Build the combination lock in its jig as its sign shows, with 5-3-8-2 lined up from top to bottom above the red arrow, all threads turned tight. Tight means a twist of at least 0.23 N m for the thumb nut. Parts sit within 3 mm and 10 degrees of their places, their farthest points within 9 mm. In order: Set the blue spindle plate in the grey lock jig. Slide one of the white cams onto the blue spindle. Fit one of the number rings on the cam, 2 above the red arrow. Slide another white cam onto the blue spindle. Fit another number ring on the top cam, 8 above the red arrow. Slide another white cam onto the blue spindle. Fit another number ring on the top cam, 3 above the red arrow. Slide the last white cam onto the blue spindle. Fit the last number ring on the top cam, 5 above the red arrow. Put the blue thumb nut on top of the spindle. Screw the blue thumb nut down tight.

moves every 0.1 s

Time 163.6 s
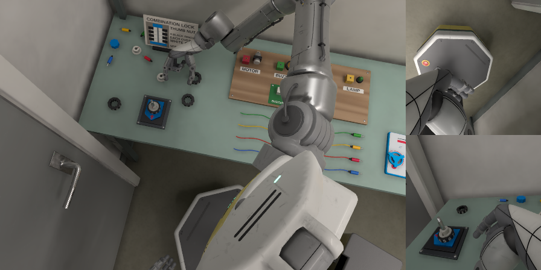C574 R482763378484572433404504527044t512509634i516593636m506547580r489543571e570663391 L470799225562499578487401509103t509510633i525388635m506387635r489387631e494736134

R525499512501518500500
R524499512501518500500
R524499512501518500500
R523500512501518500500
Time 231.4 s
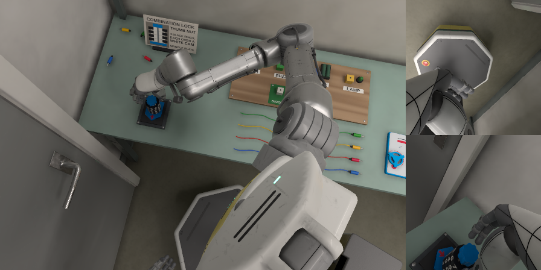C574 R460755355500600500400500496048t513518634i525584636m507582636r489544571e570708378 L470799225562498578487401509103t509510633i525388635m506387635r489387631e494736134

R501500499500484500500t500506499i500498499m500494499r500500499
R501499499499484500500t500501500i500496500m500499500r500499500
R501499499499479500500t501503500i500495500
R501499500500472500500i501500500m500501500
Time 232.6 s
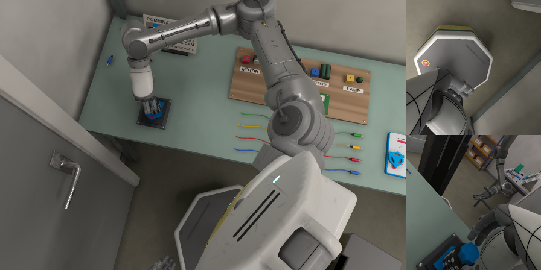C574 R460755355499600500518500402043t514521634i526580635m507580635r489544571e539688387 L470799225562499578487401509103t509510633i525388635m506387635r489387631e494736134

R500499498501448499500
R501499499501449498500
R501499499501452498500e458487491
R500499499501456499500e461472495
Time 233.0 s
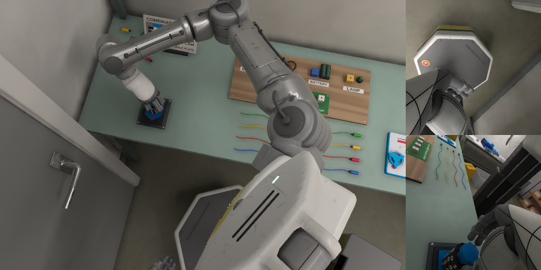C574 R460755354499600499578500438043t514521634i526580635m507580635r489544571e521686383 L470799224562498578487401509103t509510633i525388635m506387635r489387631e494736134

R501498500501465499500e469473496
R501499500501475499500e477479496
R501499500501487500500
hold
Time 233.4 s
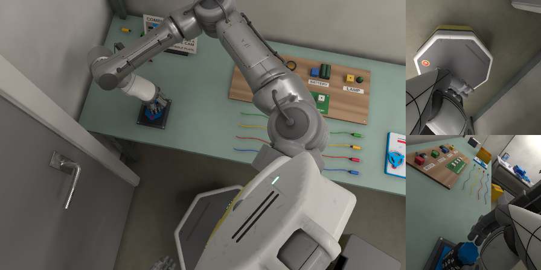C574 R459755354500600500594500465043t514521634i526580635m507580635r489544571e512677382 L470799224562498578487401509103t509510633i525388635m506387635r489387631e494736134

hold
hold
Rt500501500i500499500m500499500
R501499500500501500500t501504500i500496500m500496500
hold
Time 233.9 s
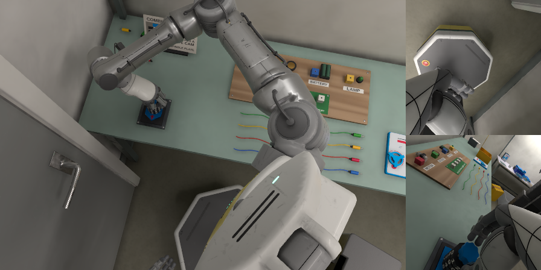C574 R460755354500600500593500464040t514523634i526579635m507578635r489544571e512677382 L470799224562498578487401509103t509510633i525388635m506387635r489387631e494736134

R502500500500502500500t501504500i500496500m500496500
R502500499500503500500t500503500i500496500m500496500
R501500500500504500500t500503500i500496500m500496500
R501500500500507500500t500498500i500496500m500496500
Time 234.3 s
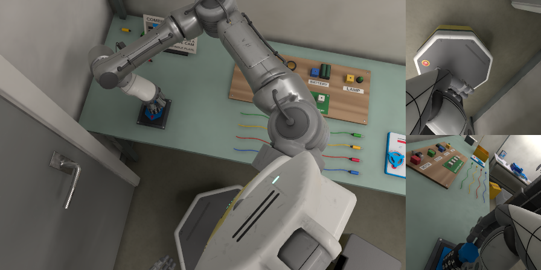C574 R460755354500600500592500461031t515526634i526573635m507573635r489544571e513677383 L470799224562498578487401509103t509510633i525388635m506387635r489387631e494736134

R501500500500513500500i500496500m500496500
R501500500500523500500i500501500m500495500
R501500500500533500500t500505500i500499500m500499500e517499507
R501500500500544501500t501514498i499496499m500496498r500500497
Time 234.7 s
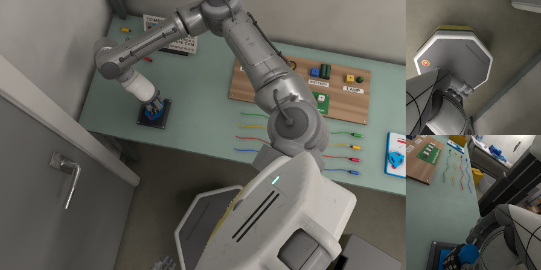C574 R460756354501600500575500433030t514524634i526572635m507570636r489544571e517677384 L470799224562498578487401509103t509510633i525388635m506387635r489387631e494736134

R501500500500552501500t502521495i499491497m499493496
R502500500500555501500t501520495i499490497m499491496r500500497e543498512
R502499500500555501500t501519495i498488497m500490497r500500497
R502499500500555501500t501519495i498488497m500491497r500500497e549489510
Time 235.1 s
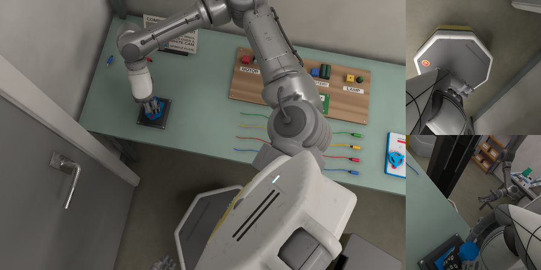C574 R460756354501600501506501400024t515529634i526571635m506568634r489544567e535676390 L470799224562498578487401509103t509510633i525388635m506387635r489387631e494736134

R502500500499555501500t501519495r500500497
R501500501500552501500t501519494r500501497
R501500500500548501500t501519494r500501497
R502500499500545502500t501520495m500493498r500501497e535508498
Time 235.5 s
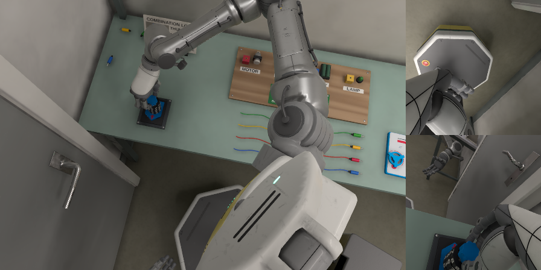C574 R459756355502600501435502424024t515529634i526570635m506568634r489545563e552672392 L470799224562498578487401509103t509510633i525388635m506387635r489387631e494736134

R502499497500543502500t501520495e539535491
R502499497500544501500t501519495r500501498e537552485
R502501499501549501500t500519494
R501501499502554501500t500519494r500501499
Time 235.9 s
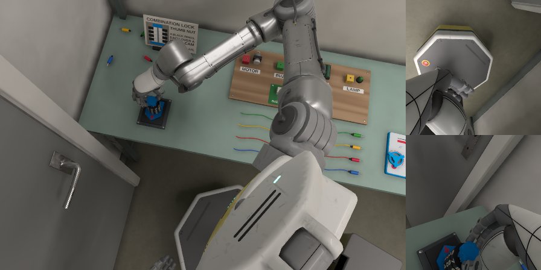C574 R460756354502600499402501480024t515529634i526570635m507568635r489546561e566689387 L470799225562499578487401509103t509510633i525388635m506387635r489387631e494736134

R501500499501556501500t500519494
R500500499501556501500t500519494
R500500499502553500500t500519494
R501499498502548500500t500519494e465541475
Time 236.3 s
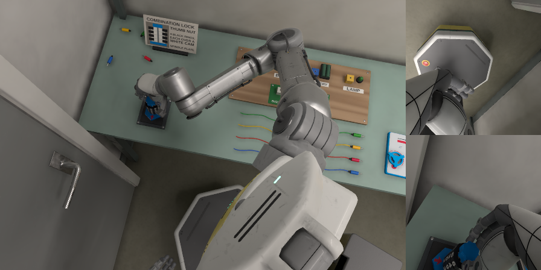C574 R460756355500600499418501557024t515529634i526570635m507568635r489546560e563714375 L470799225562499578487401509103t509510633i525388635m506387635r489387631e494736134

R501499498501538500500t500519494
R501499498501527499500t500519494e474518486
R501499499501514499500t500519495
R501499499501505499500t500519495
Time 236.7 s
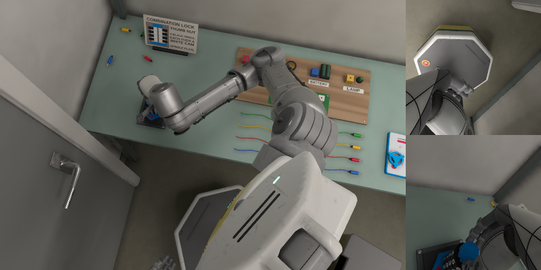C574 R460756355499600500447500585024t515529634i526570635m507568635r489546560e553723369 L470799224562498578487401509103t509510633i525388635m506387635r489387631e494736134

Rt499519494
Rt499519494
Rt499519494
Rt499519494
Rt499519494
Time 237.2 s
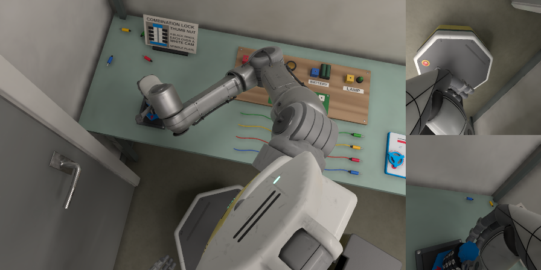C574 R460756355500600500448500586024t515529634i526570635m507568635r489546560e553723368 L470799224562498578487401509103t509510633i525388635m506387635r489387631e494736134

Rt499519495
Rt499519495
Rt499519495
Rt499519494
R501499499t499519494
Rt499510498i499494499m500496499
R501499499500499500500t500500501i500499500m500499500
R501499499500498500500t500499500i500501500m500501500
R501499499500498500500
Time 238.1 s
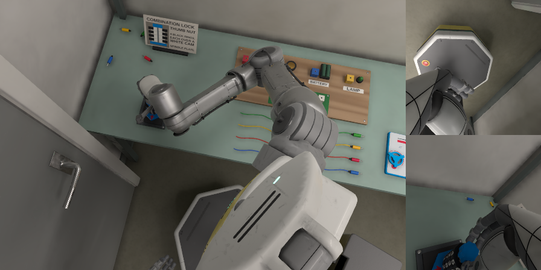C574 R460756354500600501447500585027t515527635i526572636m507569635r489546560e553723369 L470799224562498578487401509103t509510633i525388635m506387635r489387631e494736134

R501498499504497500500t500500499m500501499
R501495497511495500500t500499500i500501500m500501500
R501494497512489500500t499496500i500505500m500505500r500500501
R501496498507480498500t499493500i499509500m500511500r500498505
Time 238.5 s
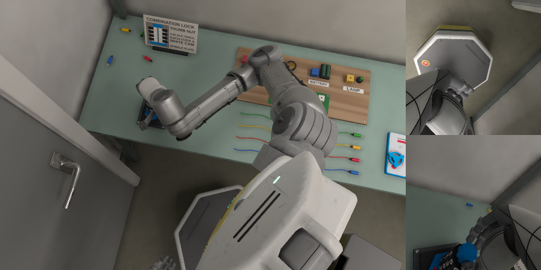C574 R460754354499599512439490579032t514525634i526574636m507572635r489546560e553721370 L470799224562498578487401509103t509510633i525388635m506387635r489387631e494736134

R501499500502468496500t499495500i499506500m500512500r500499506e521467525
R501499501500456494500t500498500i500503500m500506500r500499506
R502499501499450493500m500500501r500499506
R502499500499448493500m500498500
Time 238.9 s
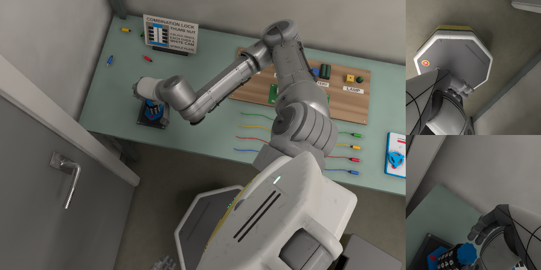C574 R460754354500599515405495532044t514521634i526580636m507582635r489544568e562704381 L470799225562498578487401509103t509510633i525388635m506387635r489387631e494736134

R501498499499448493500r500499503
R500497499499448493500e494433524
R500497500498449493500
R500497501498452494500
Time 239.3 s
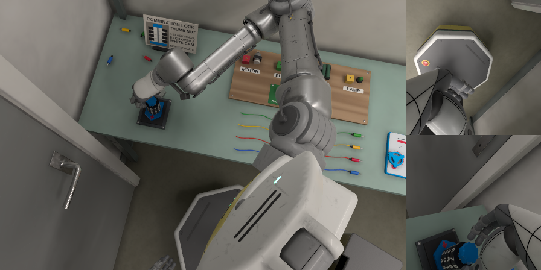C574 R460755354500599516410507457043t514521634i526581636m507580635r489543571e559678391 L470799225562498578487401509103t509510633i525388635m506387635r489387631e494736134

R500498501499455494500e464455508
R501498501499455493500
R501498500499453492500
R500497498499451492500
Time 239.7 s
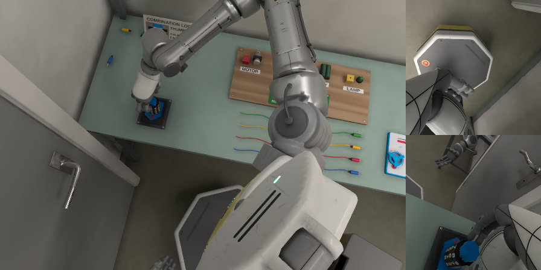C574 R460755355499599515458513410043t514521634i526581636m507580635r489543571e544664393 L470799225562498578487401509103t509510633i525388635m506387635r489387631e494736134

R499497497499449492500
R499497497499448492500
R500498497500448491500
R500498498501449491500e451504486
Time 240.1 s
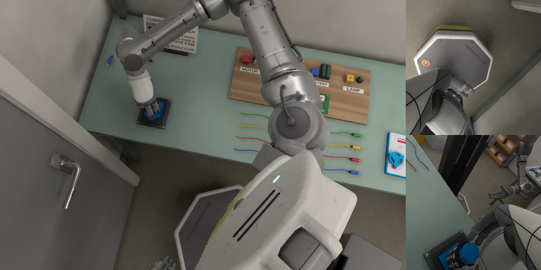C574 R460755354498599514532514406043t514521634i526581636m507580635r489543571e526667389 L470799225562499578487401509103t509510633i525388635m506387635r489387631e494736134

R500498498501453492500
R500498499501461493500
R501498499499470495500
R501500500492481497500
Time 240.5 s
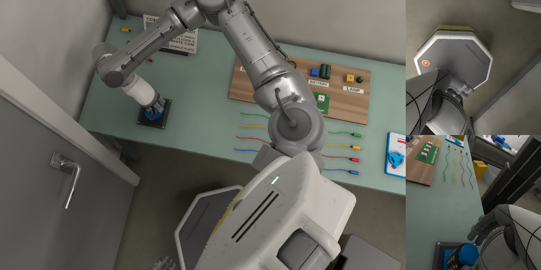C574 R460754354499599513580509440043t514521634i526581636m507580635r489543571e513668384 L470799224562498578487401509103t509510633i525388635m506387635r489387631e494736134

R501503502487490498500
R501503502490496499500
hold
hold
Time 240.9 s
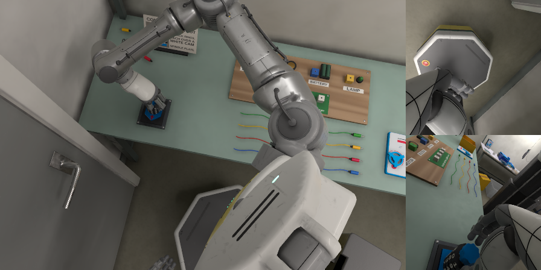C574 R460755355500600500585500447043t514521634i526581636m507580635r489543571e512670384 L470799225562499578487401509103t509510633i525388635m506387635r489387631e494736134

hold
Rt500503500i500496500m500497500
R501499500500501500500t501505500i500494500m500495500
R501499500500502500500
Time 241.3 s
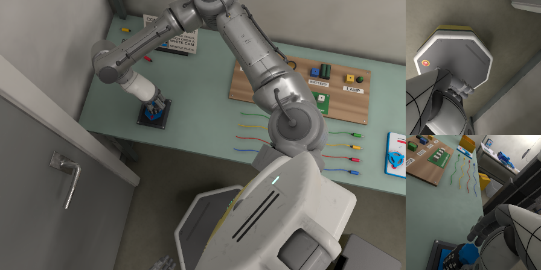C574 R460755354500600500585500447038t514523634i526577636m507578635r489543571e512670384 L470799224562498578487401509103t509510633i525388635m506387635r489387631e494736134

R501499500500502500500t501504500i500494500m500495500
R501500499500502500500t501503500i500494500m500495500
R501500499500504500500t501504500i500494500m500495500
R501500499500508500500t500499500i500494500m500495500
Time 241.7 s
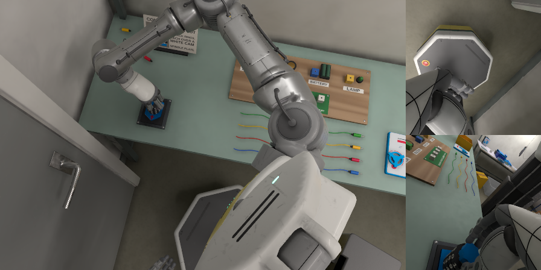C574 R460755354500600500582500443029t515526634i526571636m507572635r489543571e513670384 L470799224562498578487401509103t509510633i525388635m506387635r489387631e494736134

R501500500500513500500t500501500i499498500m500499500e504498502
R501501500500522501500t501510498i499495498m500497498r500500499
R501501500500531501500t502519495i498493497m500494497r500500497
R502501500500541500500t502523494i498490497m500491497
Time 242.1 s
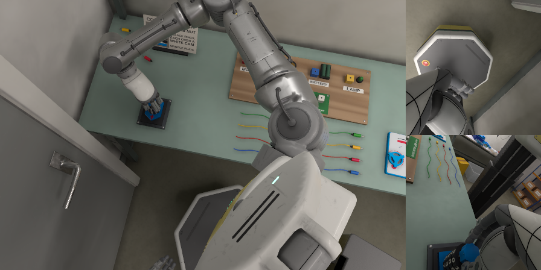C574 R460756354500600501561500420026t515527634i526569635m507571635r489543570e518670386 L470799224562498578487401509103t509510633i525388635m506387635r489387631e494736134

R501500500500548501500t502521494r500500497e537494512
R501500500500552501500t502521494i499489497m499490497r500500497
R501500500499553501500t502521494r500500497
R501500500500553501500t502521494r500500497e541486508
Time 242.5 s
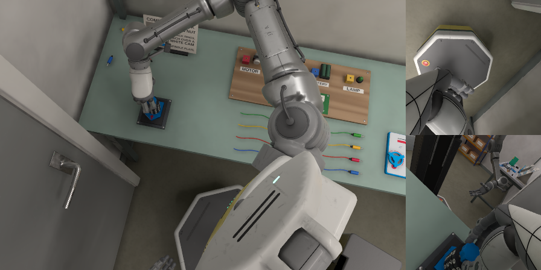C574 R460756354501600501491501400025t515528634i526568635m506570635r489543566e535667391 L470799224562498578487401509103t509510633i525388635m506387635r489387631e494736134

R501500500501551501500t502521494r500501497
R501500500500545501500t501521494r500501497
R501500500500538502500t501521494r500501497
R501500500500535502500t501521494r500501498e527508500
